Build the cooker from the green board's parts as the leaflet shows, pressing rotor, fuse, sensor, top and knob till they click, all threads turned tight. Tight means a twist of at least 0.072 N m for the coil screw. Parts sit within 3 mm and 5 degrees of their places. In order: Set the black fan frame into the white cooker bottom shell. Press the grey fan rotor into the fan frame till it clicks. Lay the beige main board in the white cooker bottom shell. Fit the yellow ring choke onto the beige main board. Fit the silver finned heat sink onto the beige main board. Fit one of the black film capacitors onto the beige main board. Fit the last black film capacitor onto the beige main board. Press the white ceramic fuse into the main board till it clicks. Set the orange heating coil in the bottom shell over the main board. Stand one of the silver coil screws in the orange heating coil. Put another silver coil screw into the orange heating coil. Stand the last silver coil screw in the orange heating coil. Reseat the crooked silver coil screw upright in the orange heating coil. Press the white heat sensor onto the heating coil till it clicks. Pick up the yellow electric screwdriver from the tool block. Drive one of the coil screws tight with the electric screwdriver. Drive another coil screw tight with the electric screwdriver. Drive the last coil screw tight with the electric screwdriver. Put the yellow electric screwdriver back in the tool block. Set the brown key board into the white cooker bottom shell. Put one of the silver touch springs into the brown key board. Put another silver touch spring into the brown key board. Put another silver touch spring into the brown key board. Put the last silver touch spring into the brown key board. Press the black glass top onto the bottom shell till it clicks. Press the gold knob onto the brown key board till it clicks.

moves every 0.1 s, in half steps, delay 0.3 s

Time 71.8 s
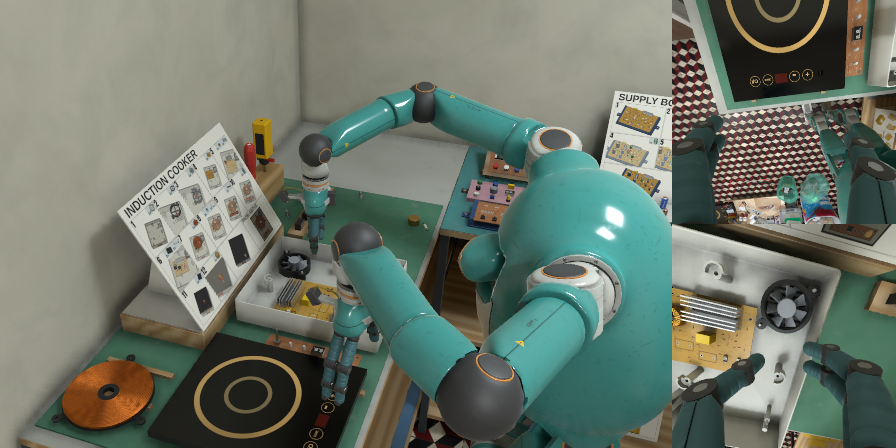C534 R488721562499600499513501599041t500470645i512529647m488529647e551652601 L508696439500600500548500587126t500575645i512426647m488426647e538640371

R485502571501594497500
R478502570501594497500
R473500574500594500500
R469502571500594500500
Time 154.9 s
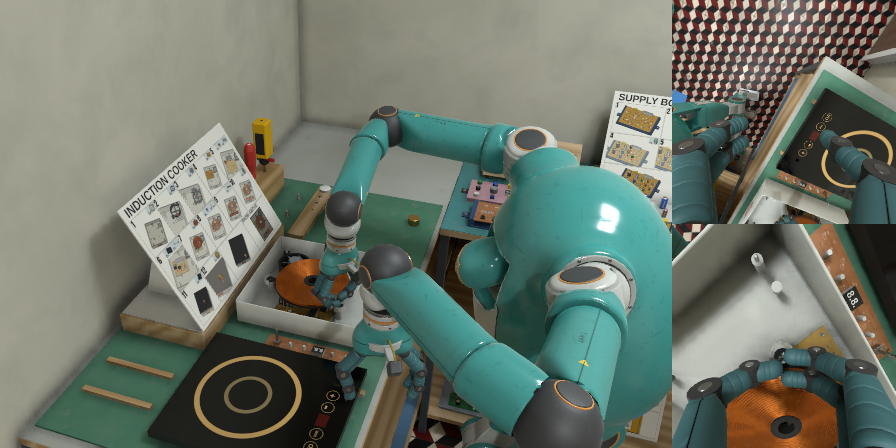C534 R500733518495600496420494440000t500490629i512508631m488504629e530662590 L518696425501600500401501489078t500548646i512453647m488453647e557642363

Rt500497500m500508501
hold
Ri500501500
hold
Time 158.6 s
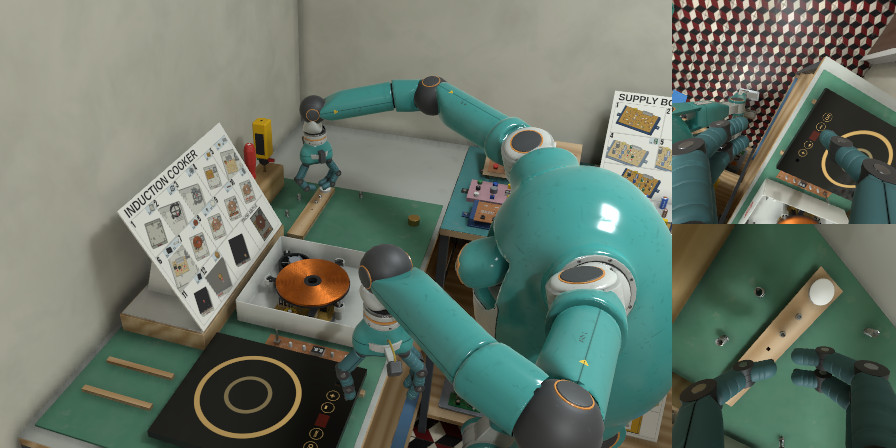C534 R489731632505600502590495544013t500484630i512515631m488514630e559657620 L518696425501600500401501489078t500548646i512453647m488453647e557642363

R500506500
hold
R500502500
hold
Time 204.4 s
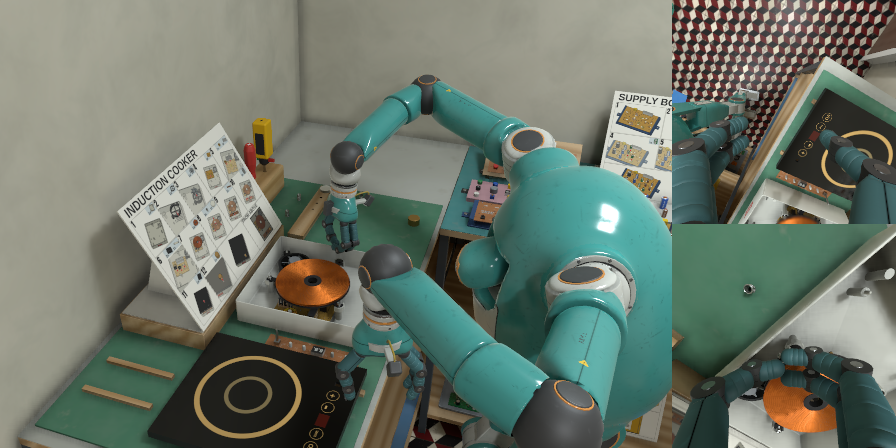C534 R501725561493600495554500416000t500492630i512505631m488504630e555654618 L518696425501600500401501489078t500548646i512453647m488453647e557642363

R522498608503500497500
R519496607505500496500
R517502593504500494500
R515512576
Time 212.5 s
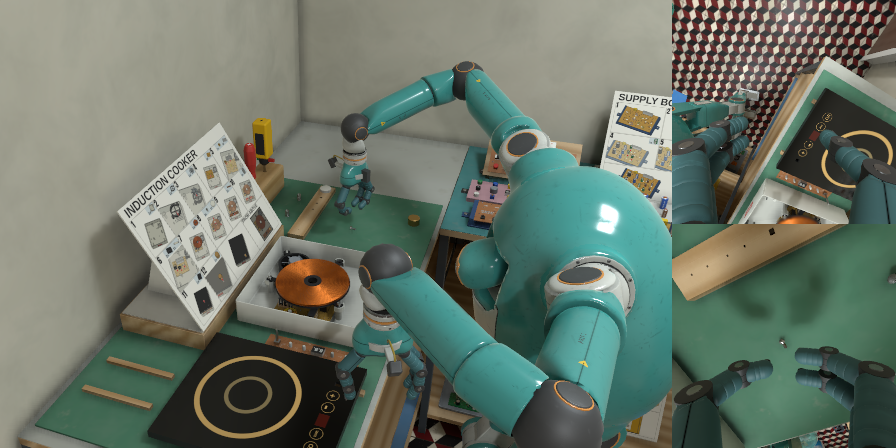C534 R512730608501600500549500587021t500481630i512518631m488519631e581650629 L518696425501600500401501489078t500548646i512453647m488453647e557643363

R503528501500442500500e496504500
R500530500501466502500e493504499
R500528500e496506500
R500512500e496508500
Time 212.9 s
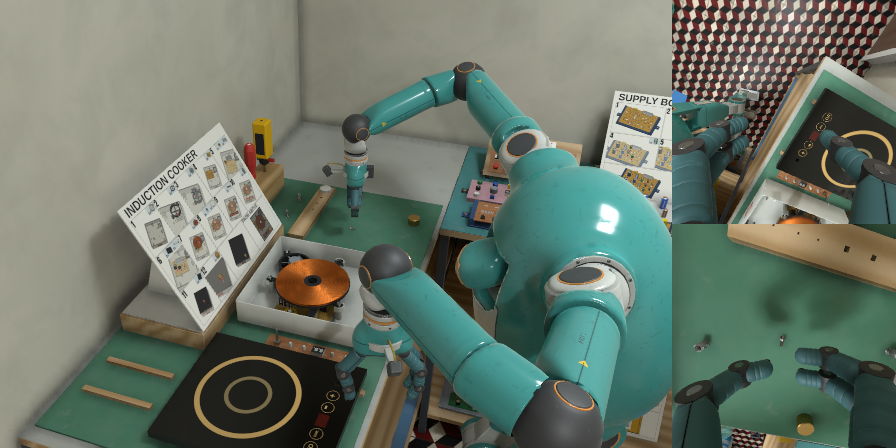C534 R513732608501600500496500600021t500481630i512518631m488519631e581650629 L518696425501600500401501489078t500548646i512453647m488453647e557643363

R503510501e498508501
Re500500500
R498498501500500500500
hold
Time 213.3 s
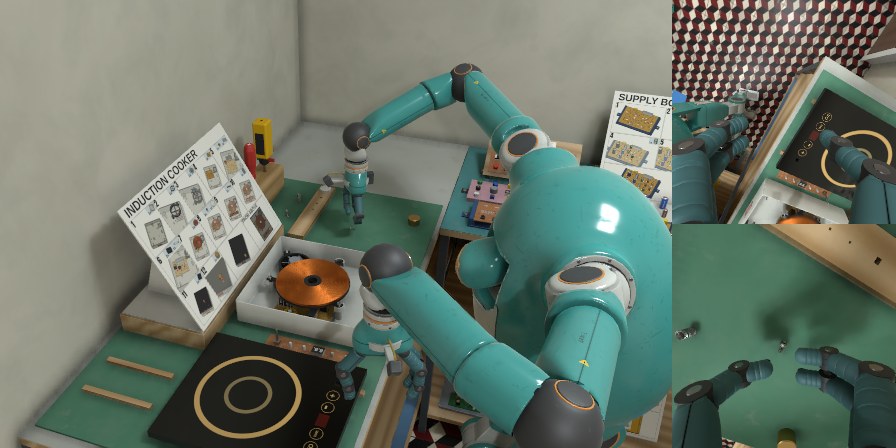C534 R513737608500600500481500598021t500481630i512518631m488519631e580651629 L518696425501600500401501489078t500548646i512453647m488453647e557642363

hold
hold
hold
Rt500501500i500499500m500499500
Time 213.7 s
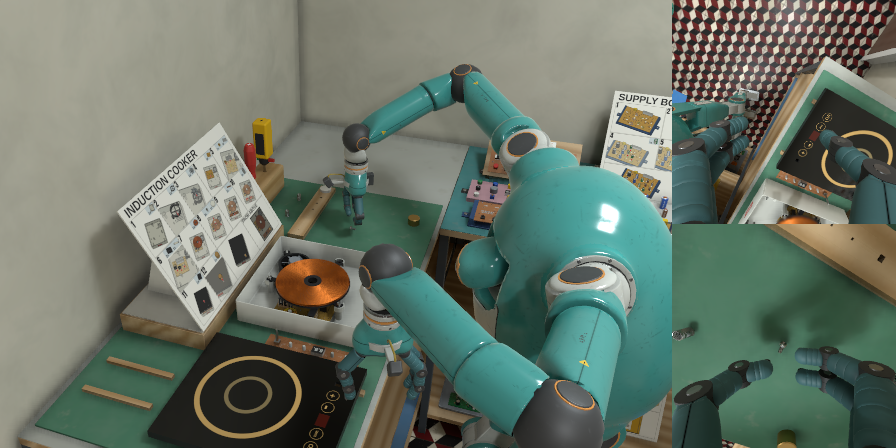C534 R513737608500600500481500598021t500481630i512518631m488519631e580651629 L518696425501600500401501489078t500548646i512453647m488453647e557642363

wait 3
R498502501
R496504500
R495508498
R495508498
R493508499
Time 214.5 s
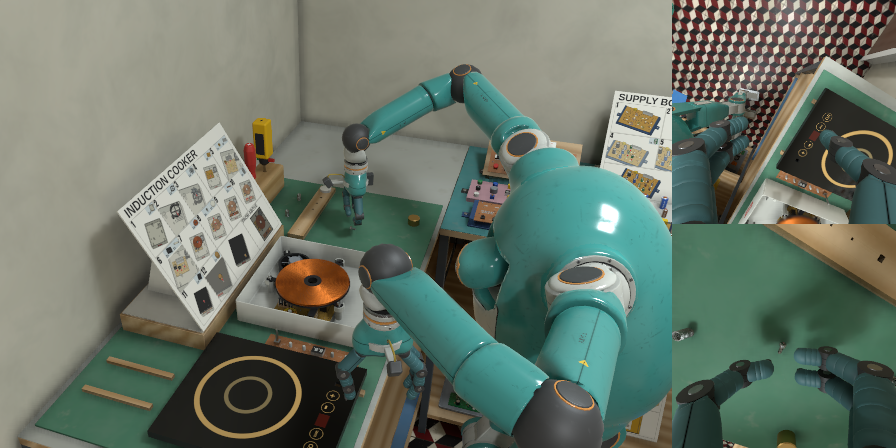C534 R512738608500600500481500598019t500481630i512518631m488518630e580652629 L518696425501600500401501489078t500548646i512453647m488453647e557642363

R493508499
R493508499
R493508499
R493508499
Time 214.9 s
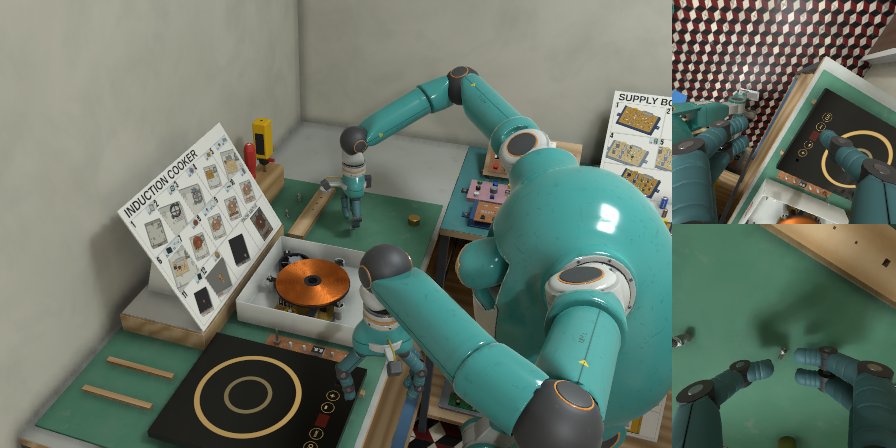C534 R511740608500600500481500598019t500481630i512518631m488518630e578653629 L518696425501600500401501489078t500548646i512453647m488453647e557642363

R493508499
R493508499
R494508500
R496508500
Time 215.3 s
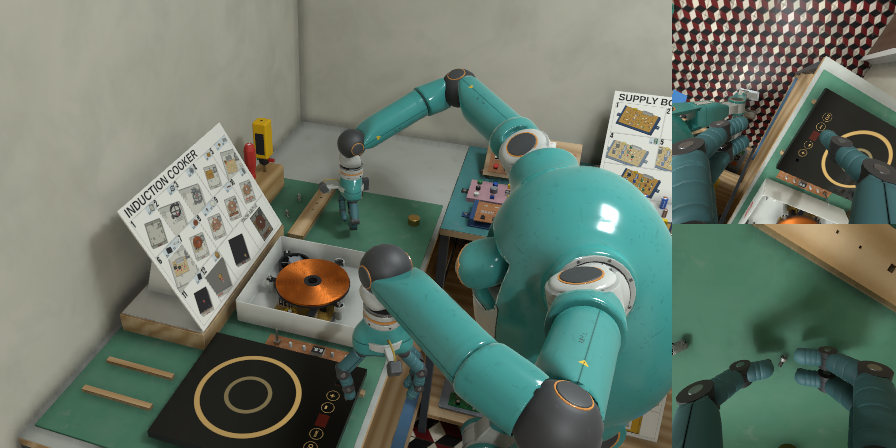C534 R510741608500600500481500598019t500481630i512518631m488518630e577654628 L518696425501600500401501489078t500548646i512453647m488453647e557642363

R497508499
R500508500
R500508500
R500506500
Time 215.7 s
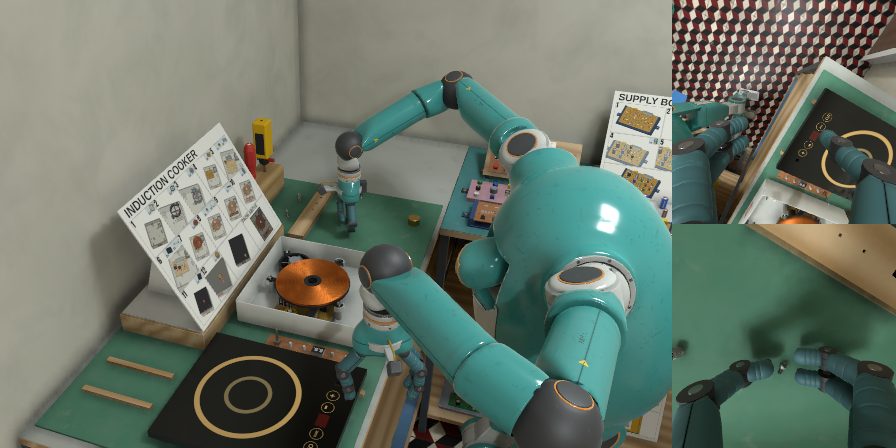C534 R509743607500600500481500598019t500481630i512518631m488518630e575655628 L518696425501600500401501489078t500548646i512453647m488453647e557642363

R500506500
R500504500
R500504500
R500504500
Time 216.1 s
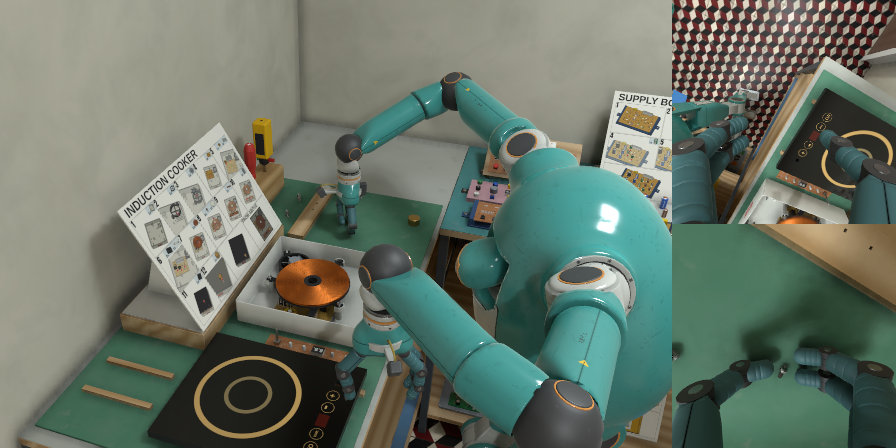C534 R509744607500600500481500598019t500481630i512518631m488518630e575656628 L518696425501600500401501489078t500548646i512453647m488453647e557642363

R500504500
R500504500
R500504500
R500506500
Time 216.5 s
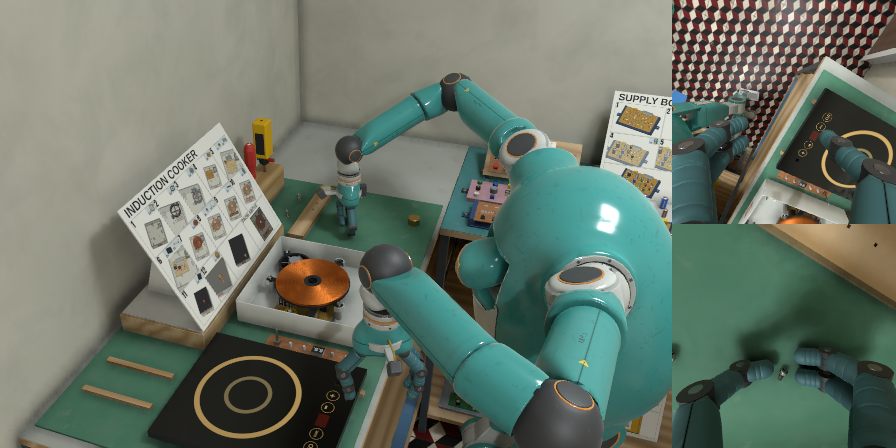C534 R509745607500600500481500598019t500481630i512518631m488518630e575656628 L518696425501600500401501489078t500548646i512453647m488453647e557642363

R500506500
R500500500
hold
hold
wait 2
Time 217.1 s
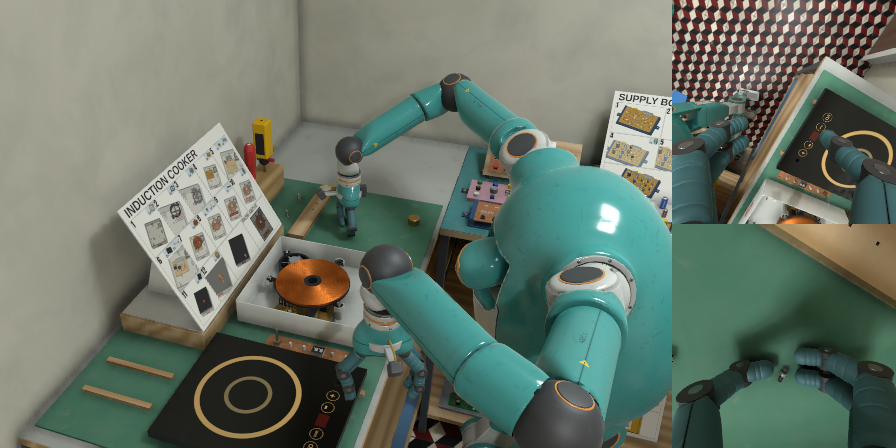C534 R509746607500600500481500598019t500481629i512518631m488518630e575657628 L518696425501600500401501489078t500548646i512453647m488453647e557642363

hold
R501498502500504500500i500500499
R503498501500508500500
R503500501501510502500
R503502501500508500500i500500501
R500502500500504500500i500500501
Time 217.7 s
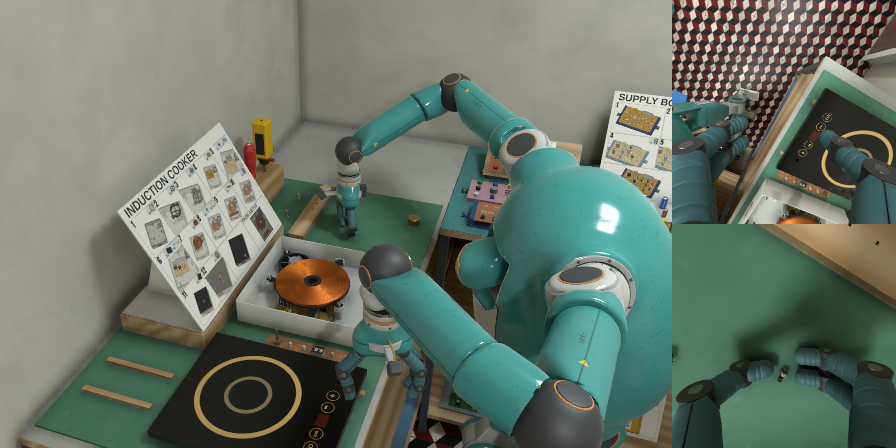C534 R509746607500600500482500598019t500481630i512517631m488518630e575657628 L518696425501600500401501489078t500548646i512453647m488453647e557642363

R500500500500502500500
R500500500
hold
hold
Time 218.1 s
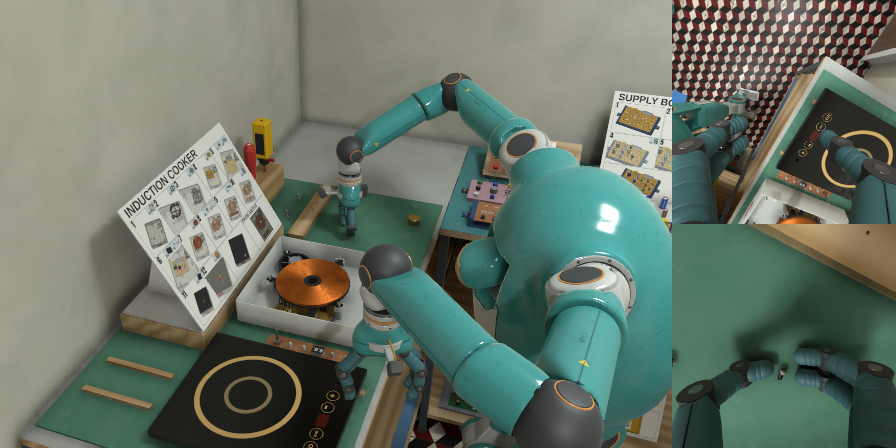C534 R509746608500600500487500599019t500482630i512517631m488518630e575656628 L518696425501600500401501489078t500548646i512453647m488453647e557642363

Rt500505500i500495500m500495500
hold
Ri500495500m500495500
Rt500503500i500495500m500495500
Rt500503500i500495500m500495500
R500502500t500503500i500495500m500495500
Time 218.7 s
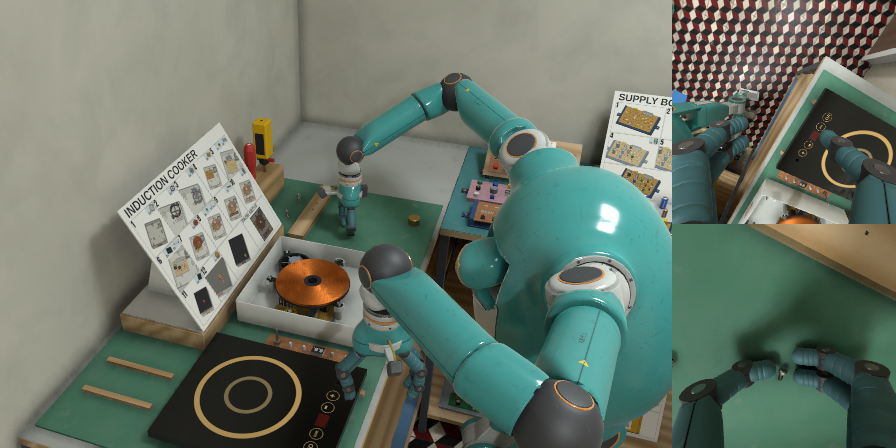C534 R509746608500600500488500599013t500485630i512514631m488515631e575656628 L518696425501600500401501489078t500548646i512453647m488453647e557642363

Rt500504500i500495500m500495500
R500504500t500504500i500495500m500495500
Rt500500499i500499499m500499499
R500502500t500501498i500499498m500498498
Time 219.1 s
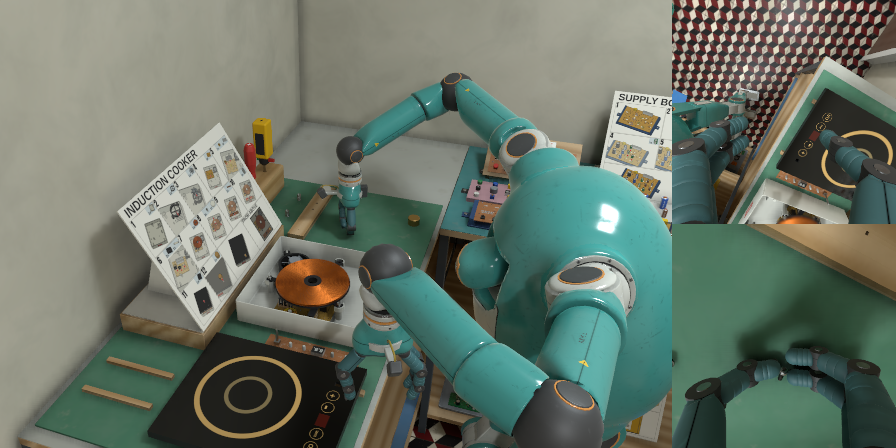C534 R509746608500600500488500599003t500488630i512509631m488509631e575656628 L518696425501600500401501489078t500548646i512453647m488453647e557642363

Rt500503497i500499498m500497498
Rt500503498
Rt500503498i500498499
Rm500496499
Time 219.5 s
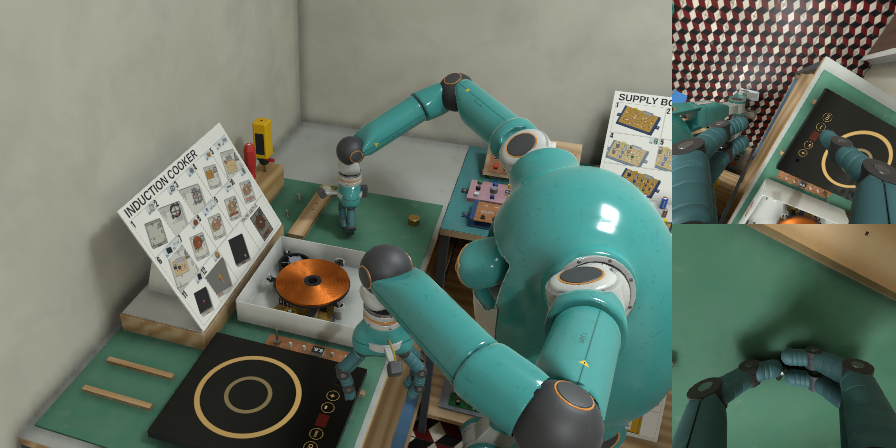C534 R509746608500600500488500599001t500489629i512506630m488508630e575656628 L518696425501600500401501489078t500548646i512453647m488453647e557643363

R500502500t500503499
hold
Ri500499500
hold
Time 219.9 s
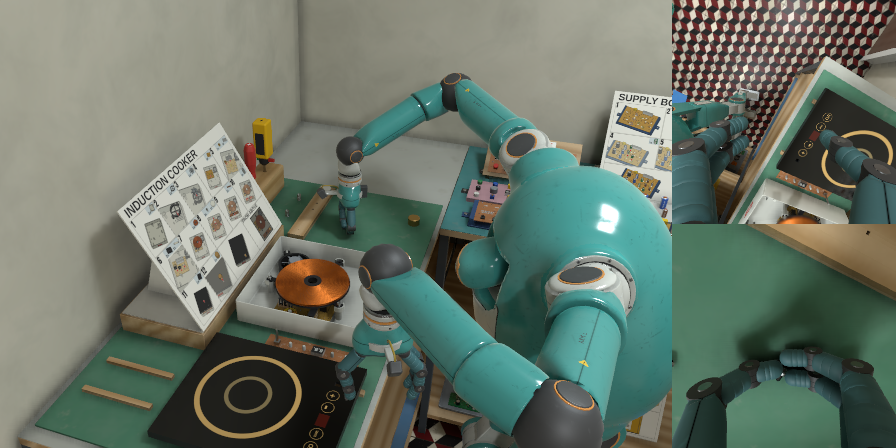C534 R509746608500600500488500599000t500490628i512504629m488508630e575656628 L518696425501600500401501489078t500548646i512453647m488453647e557642363

hold
R500500500
R500496500
R500492500t500503499m500495498
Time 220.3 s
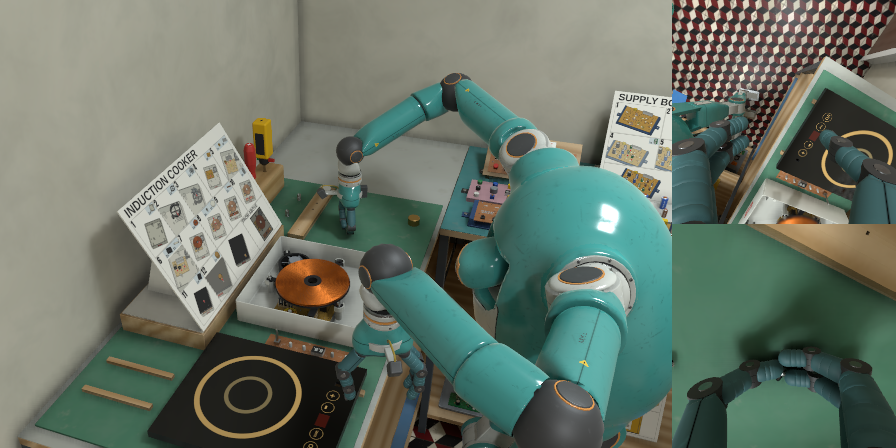C534 R509746608500600500488500599000t500490629i512503629m488508630e575656628 L518696425501600500401501489078t500548646i512453647m488453647e557642363

R500488500t500502499m500496498
R500486500t500501499i500501501m500497499
R500482500
R500482500
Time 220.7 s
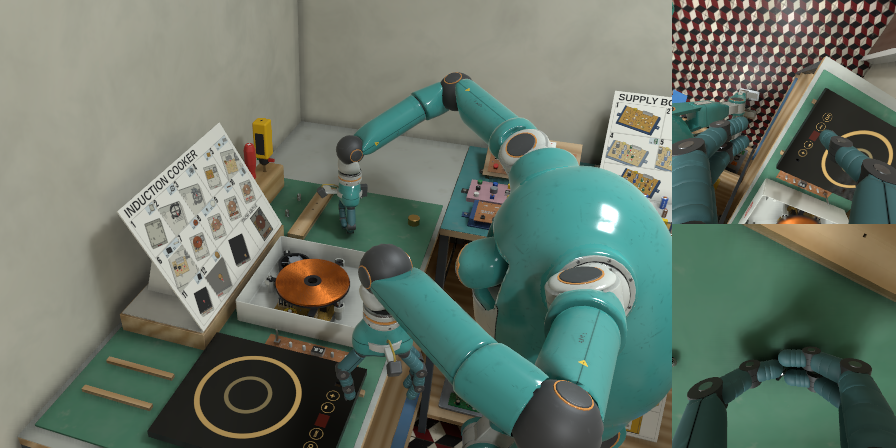C534 R509744608500600500488500599000t500490629i512503629m488507630e575656628 L518696425501600500401501489078t500548646i512453647m488453647e557642363

R500482500
R500484500
R500486500
R500492500
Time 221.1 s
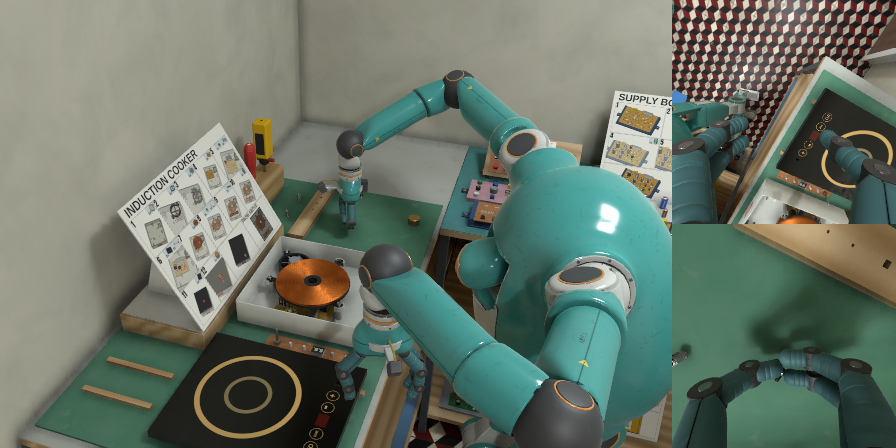C534 R509741608500600500488500599000t500490629i512504629m488507631e576655628 L518696425501600500401501489078t500548646i512453647m488453647e557642363

hold
R500500500
hold
hold
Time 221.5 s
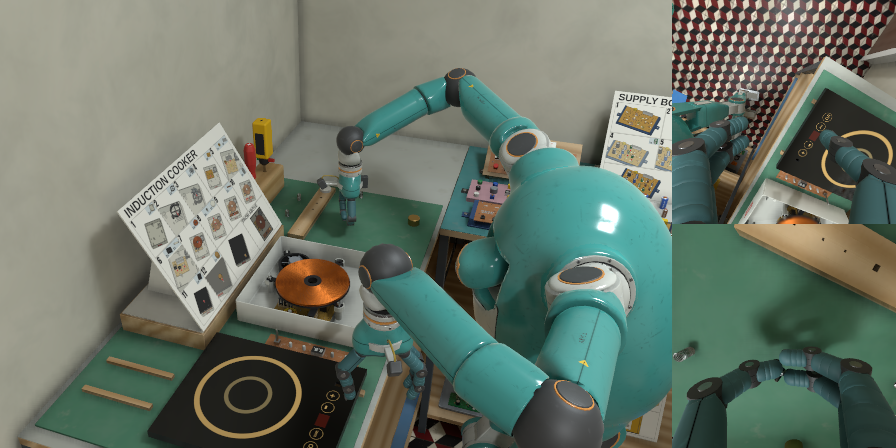C534 R509739608500600500488500599000t500490629i512504629m488507631e577654628 L518696425501600500401501489078t500548646i512453647m488453647e557642363

R500466500t500501500
R503436501500502500500
R513432499501510502500
R522448495503522503500
R524468494504534505500
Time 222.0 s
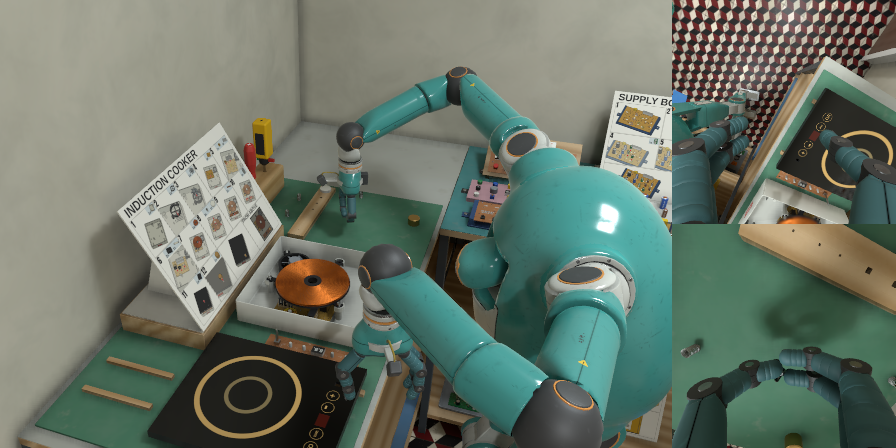C534 R509732608500600500488500599000t500490629i512504629m488507631e579651628 L518696425501600500401501489078t500548646i512453647m488453647e557642363

R522484495505542507500
R521494498506544508500
R523496497506544508500
R526500495505544507500
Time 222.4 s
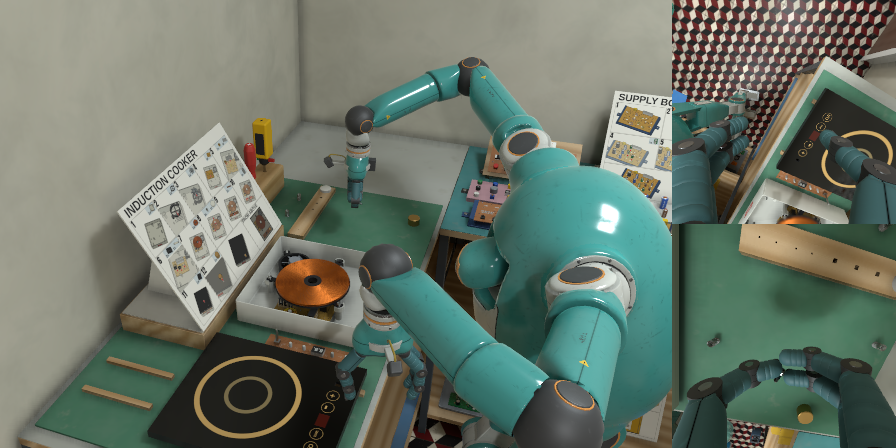C534 R513724607497600503507497600000t500490630i512504629m488507631e583647629 L518696425501600500401501489078t500548646i512453647m488453647e557642363

R526500494505546507500
R526500495505546507500
R526500495505544507500
R526500495507544506500
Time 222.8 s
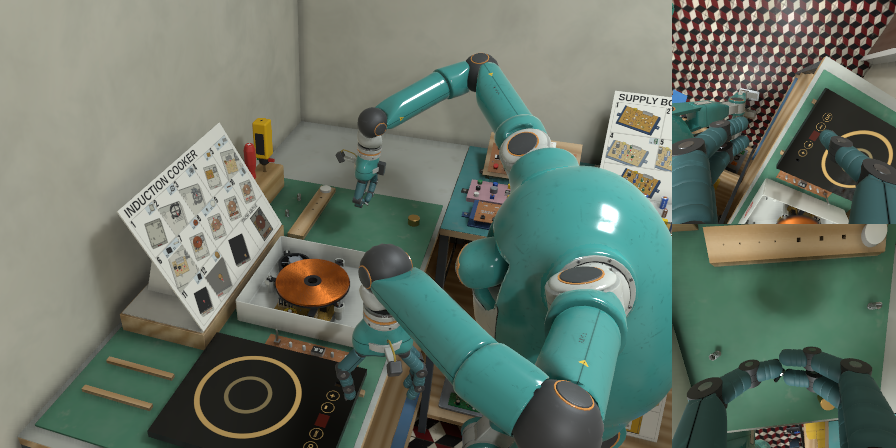C534 R518724606493599509539494592000t500490630i512504629m488507631e588645630 L518696425501600500401501489078t500548646i512453647m488453647e557642363

R526500495509546505500
R526500495508546503500
R526500495509544501500
R524500494509544501500
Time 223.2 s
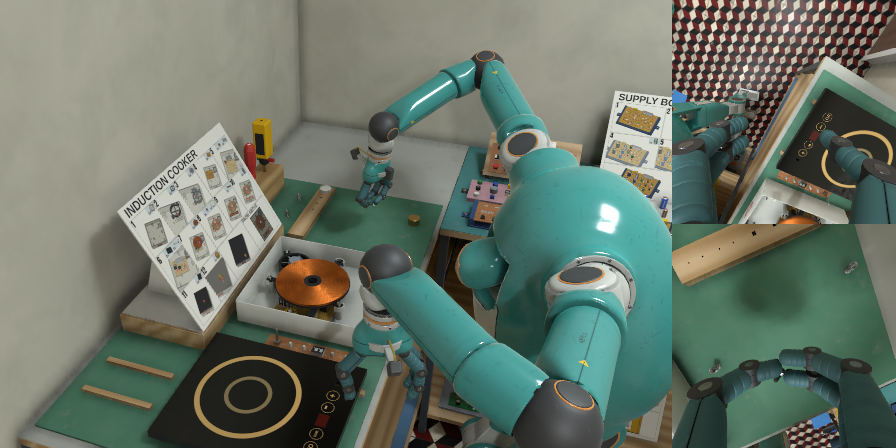C534 R524723606493598518571492570000t500490630i512504629m488507631e592643630 L518696425501600500401501489078t500548646i512453647m488453647e557642363

R524500494509546501500
R524500496511546500500
R524500496511544500500
R520502496508544499500e481504497
